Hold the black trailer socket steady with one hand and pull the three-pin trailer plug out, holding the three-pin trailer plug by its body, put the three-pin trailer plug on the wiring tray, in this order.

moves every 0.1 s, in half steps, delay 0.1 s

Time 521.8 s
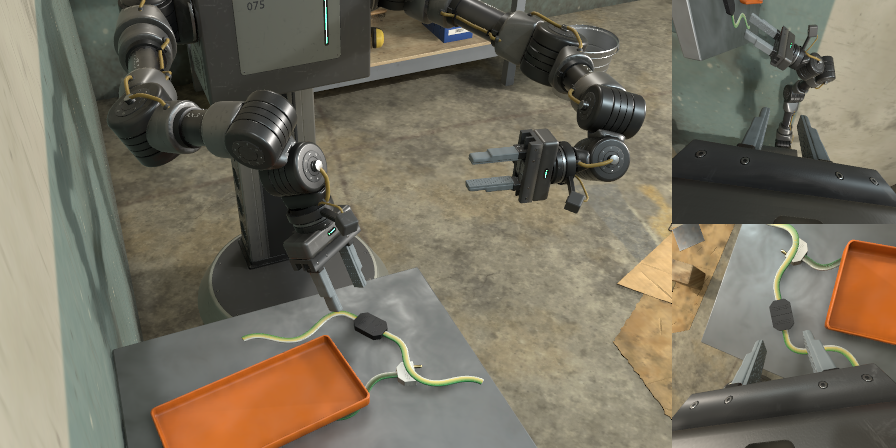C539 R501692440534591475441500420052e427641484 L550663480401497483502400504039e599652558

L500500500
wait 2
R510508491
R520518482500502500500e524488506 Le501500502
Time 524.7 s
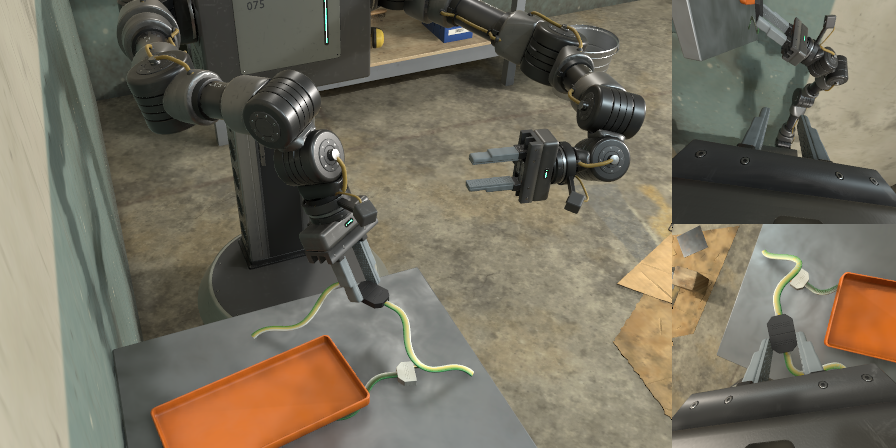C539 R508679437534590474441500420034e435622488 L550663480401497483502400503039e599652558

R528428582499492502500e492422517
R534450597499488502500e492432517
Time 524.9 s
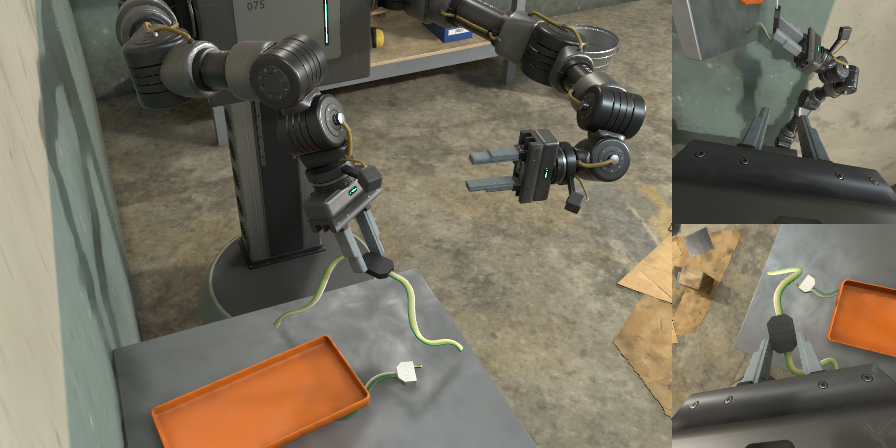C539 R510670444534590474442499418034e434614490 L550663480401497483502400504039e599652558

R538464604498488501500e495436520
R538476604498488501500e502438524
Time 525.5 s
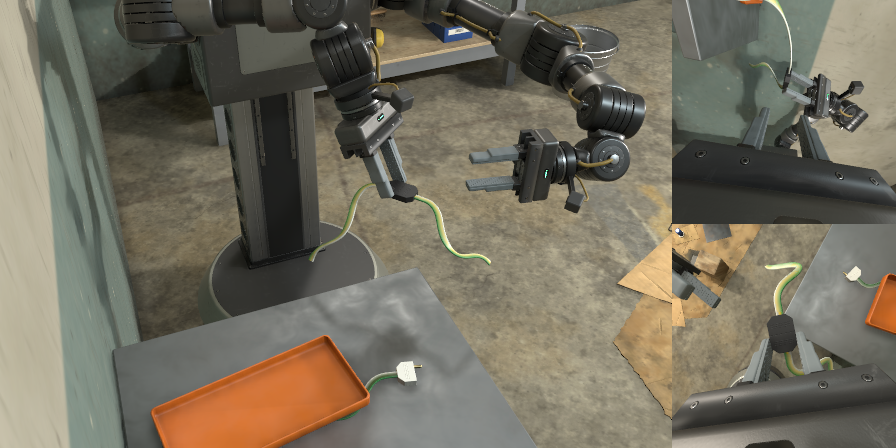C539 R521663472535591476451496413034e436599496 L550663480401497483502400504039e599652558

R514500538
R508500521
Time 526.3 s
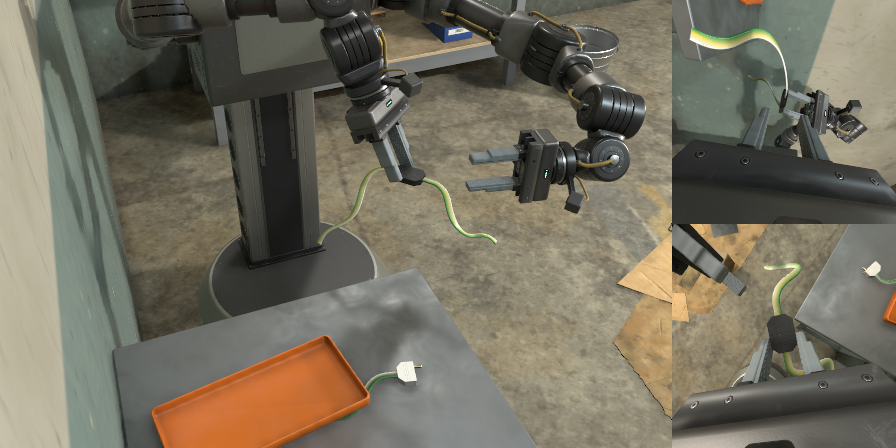C539 R523663479536591477453496412034e438598497 L550663480401497483502400504039e599652558

L476498496
L452498492
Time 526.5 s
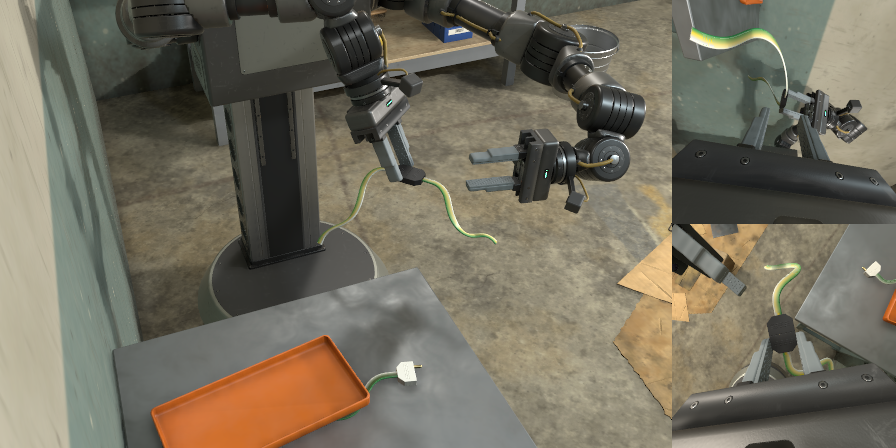C539 R523663479536591477453496412034e438598497 L550663480401497483502400504039e599652558

L431498489
L426498486500500500494
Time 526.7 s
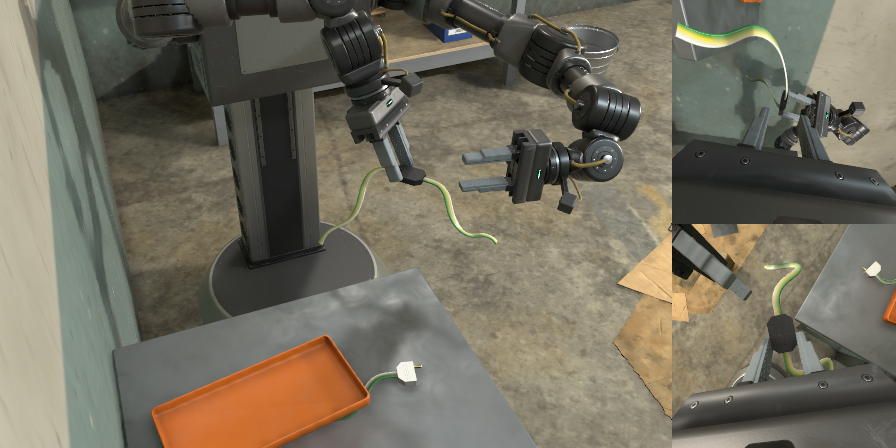C539 R523663479536591477453496412034e438598497 L544663479401498483502400503039e598657557

L429498488
L441498489500498500492
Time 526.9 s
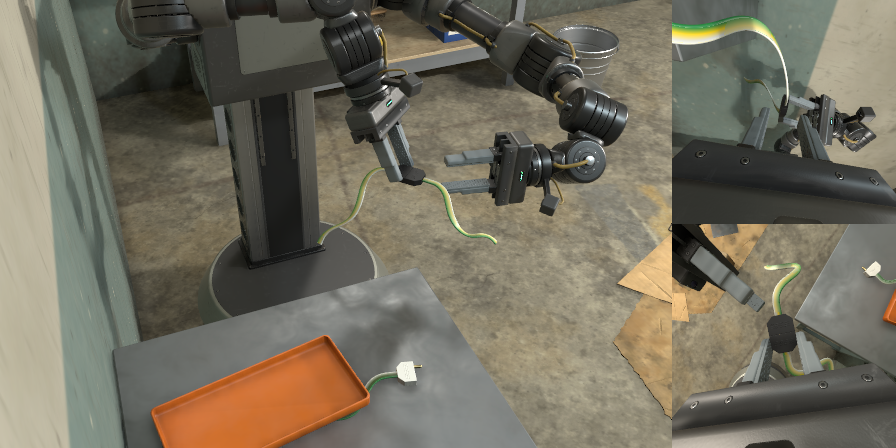C539 R523663479536591477453496412034e438598497 L536663477401498483502400503033e595661556

L457498493
L472498497
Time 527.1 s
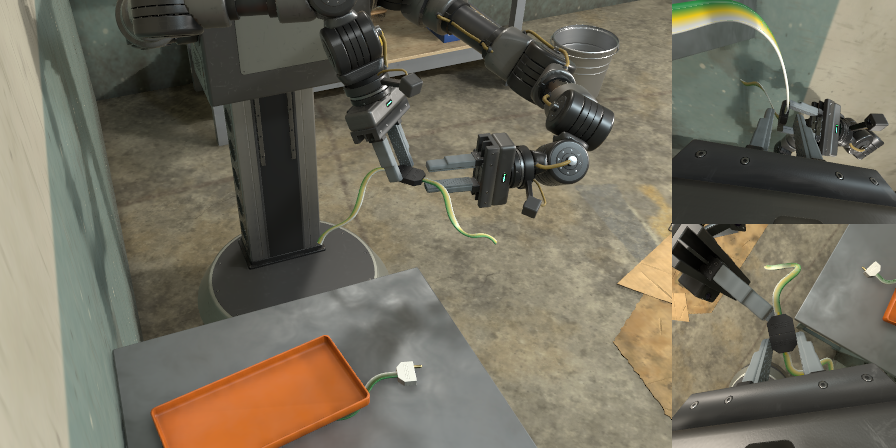C539 R523663479536591477453496412034e438598497 L531663476401498483502400503027e594662556

L485500500
hold
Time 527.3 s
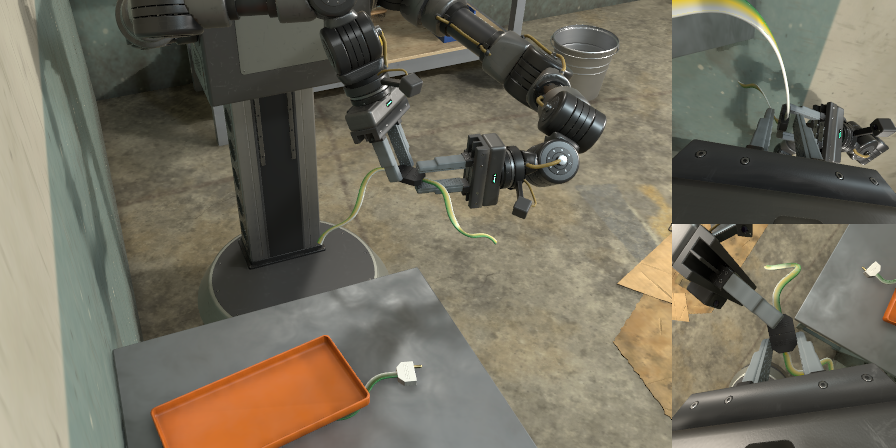C539 R523663479536591477453496412034e438598497 L528663476402498483502400503027e593664555

hold
L500500500500500500472
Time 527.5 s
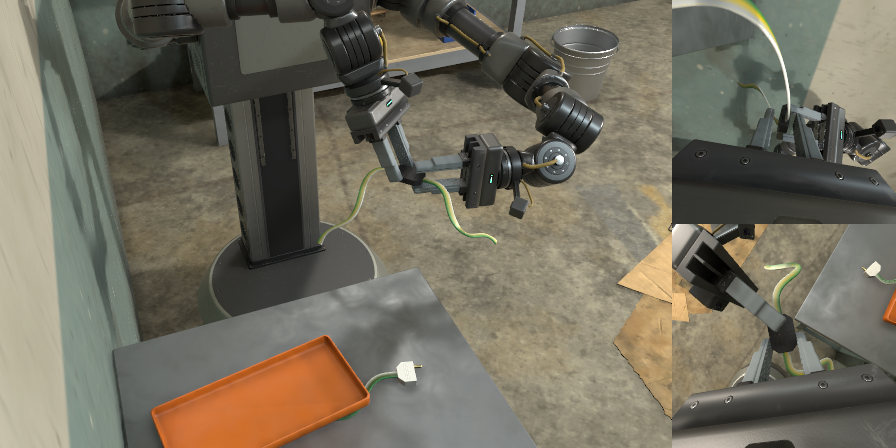C539 R523663479536591477453496412034e438598497 L528663476402498482502400503027e593665555

hold
hold
L500498500
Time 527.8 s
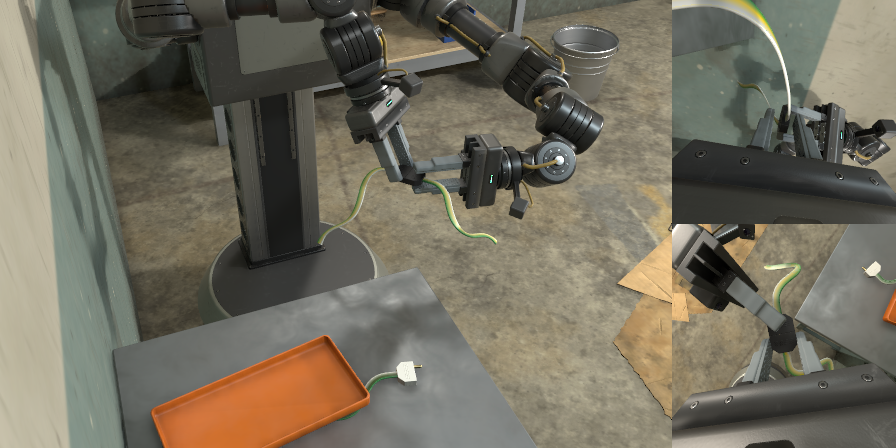C539 R523663479536591477453496412034e438599497 L528663476402498483502400503013e593664555

hold
hold
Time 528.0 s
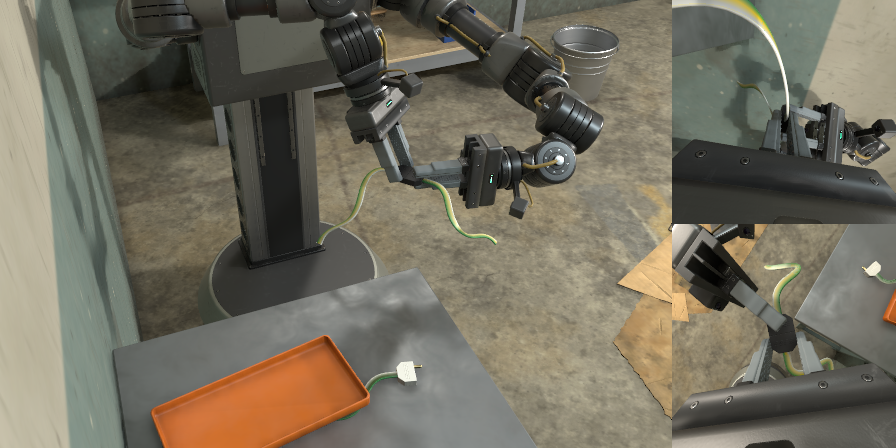C539 R523663479536591477453496412034e438598497 L528663476402498483502400503009e593664555

L500500500
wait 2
L505500497
L511500495
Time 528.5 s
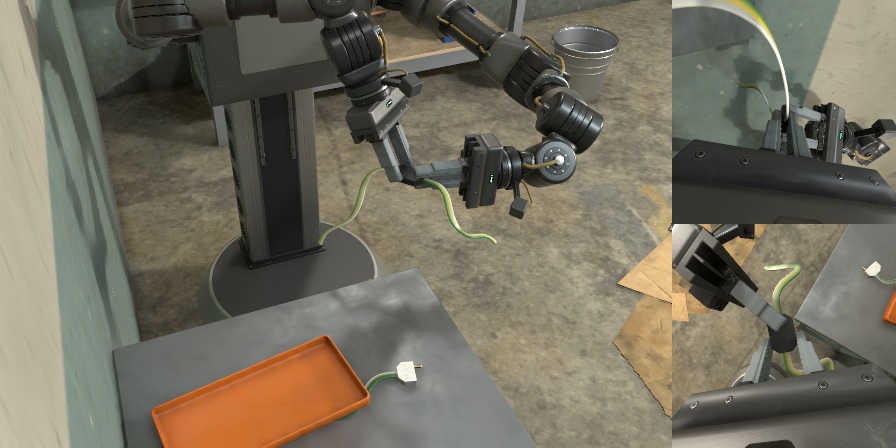C539 R523663479536591477453496412034e438599497 L528663476402497483502400503009e593664555

L518500491
L524502488
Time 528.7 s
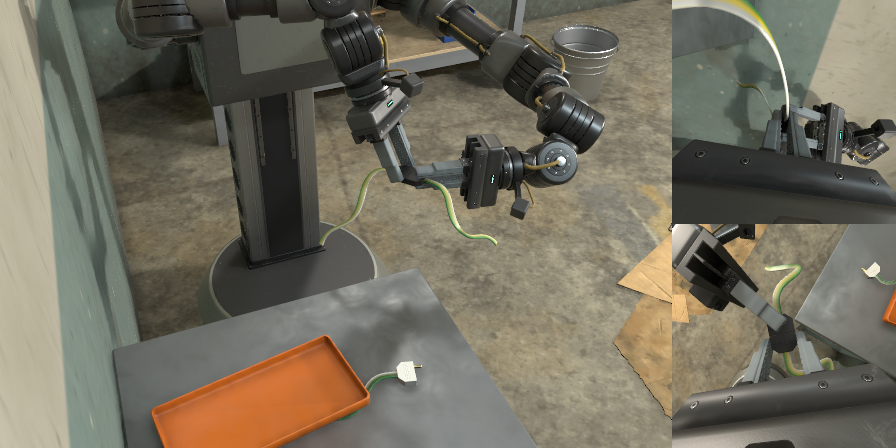C539 R524663479536590477452496412034e438599497 L528662476401497483502400504009e593663554

L529502486
L535502483
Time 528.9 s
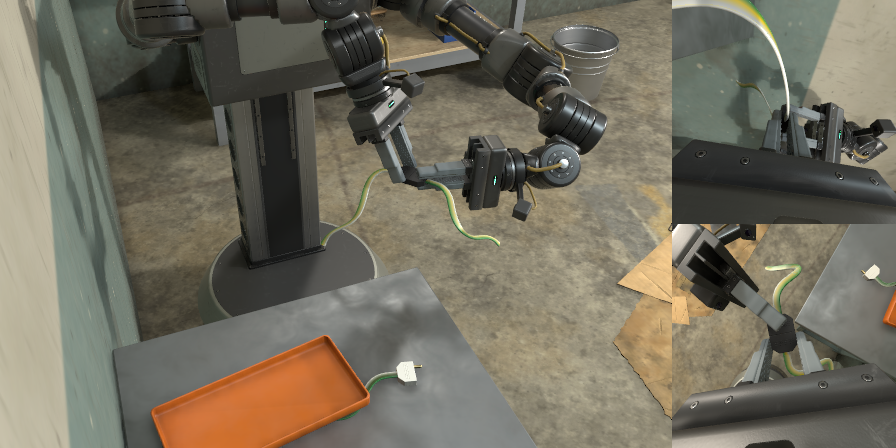C539 R525663478537590476452496412034e438599497 L529663475401497485502400504009e592660553

L539502482
L540500481e492466484
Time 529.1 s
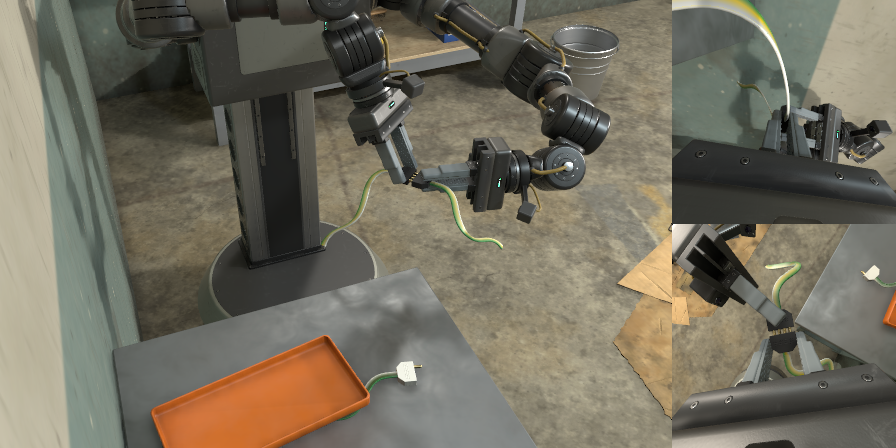C539 R524663478536590476452496412034e438599497 L532663473401497483502400503009e592659552

L524498488500500500500e487468481
L516498490
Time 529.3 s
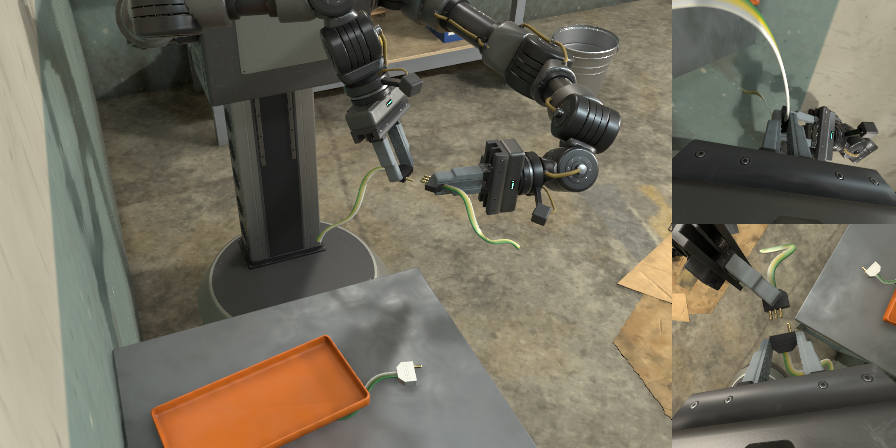C539 R523663479536591477453496412034e438598497 L536663472402497482502400503009e592656551

L511500495
L506500498
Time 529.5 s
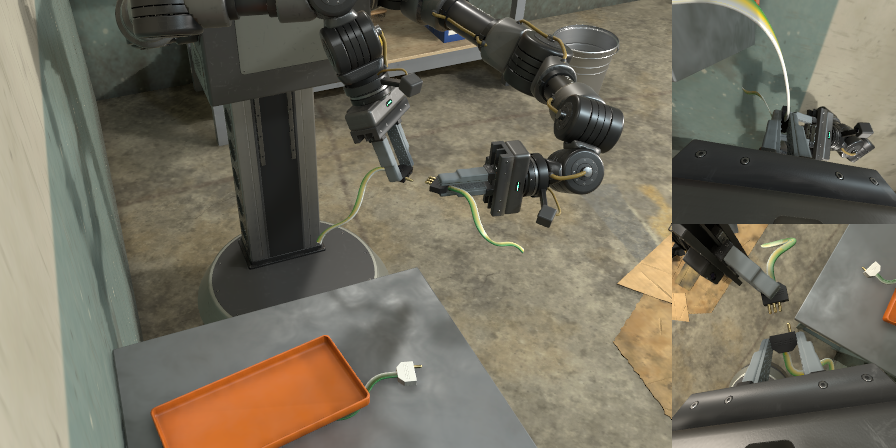C539 R523663479536591477453496412034e438598497 L537663471402498483502400503009e590653549

hold
hold
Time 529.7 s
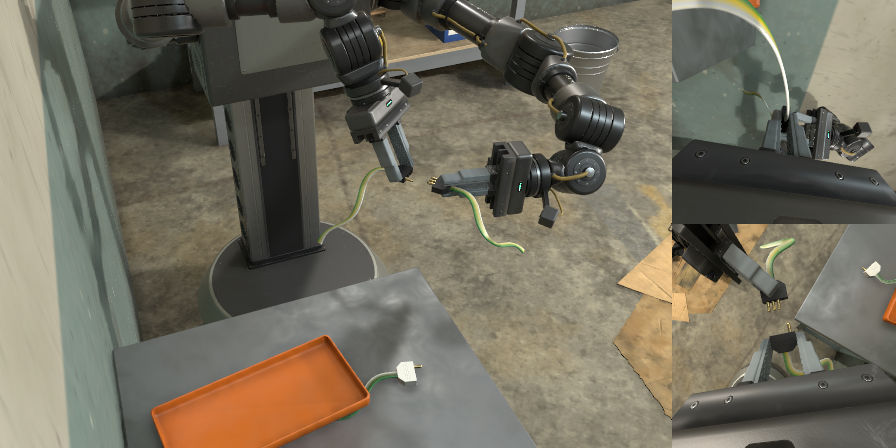C539 R523663479536591477453496412034e438598497 L538663471402497483502400503009e590652549

hold
hold
hold
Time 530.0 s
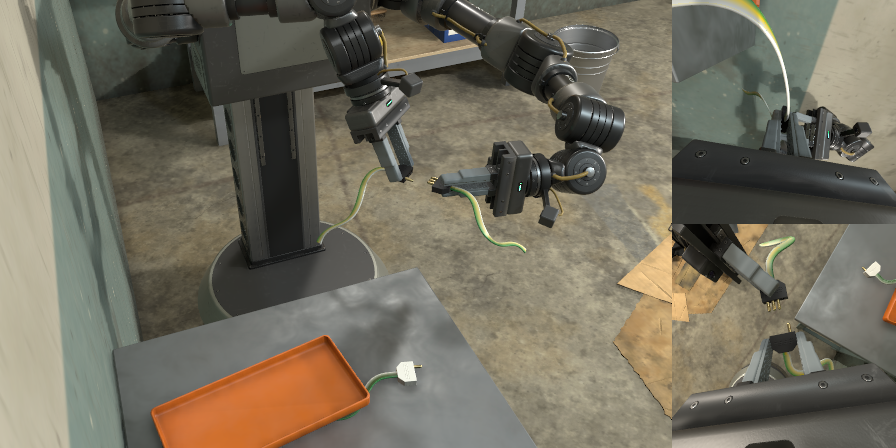C539 R523663479536591477453496412034e438598497 L538663471402497483502400503009e590652549

hold
R484488496
R470476487500502500500e469476502
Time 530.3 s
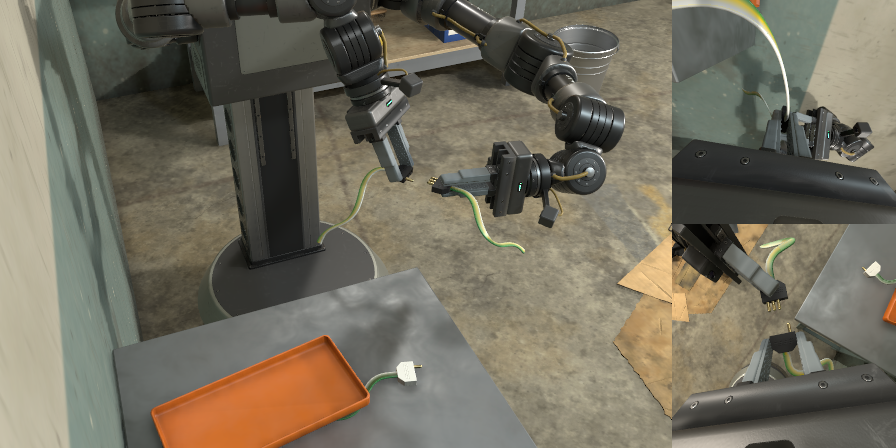C539 R523663479536591477453496412034e437598497 L538663471402497483502400503009e590652549

R459472463500504500500e462470504
R458478437502506499500e465480499 L498498501
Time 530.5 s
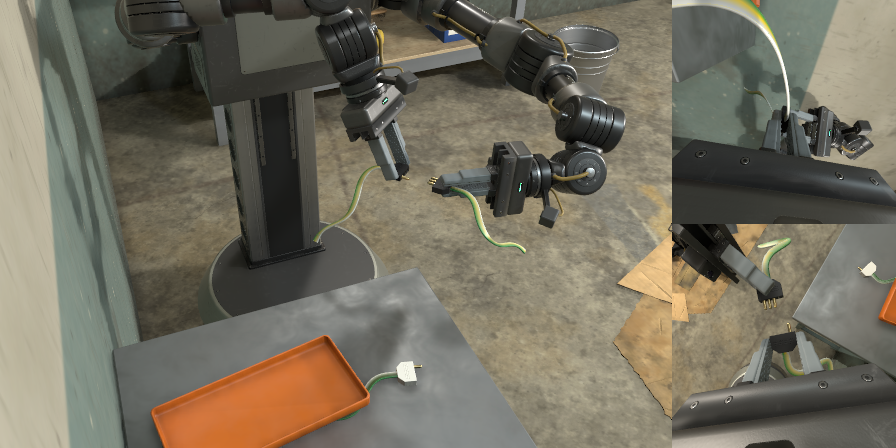C539 R520660477536591477452496412034e433595497 L538663471402497483502400503009e590652549

R462488413502508499500
R468498401501510498500
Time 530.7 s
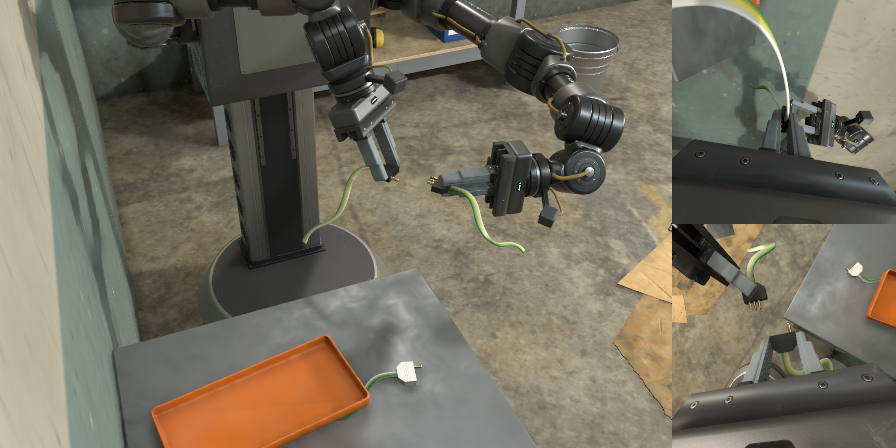C539 R515658470535591477450497413034e430594496 L538662471402498483502400503009e590652549

R472508396501510498500
R475514397501510498500
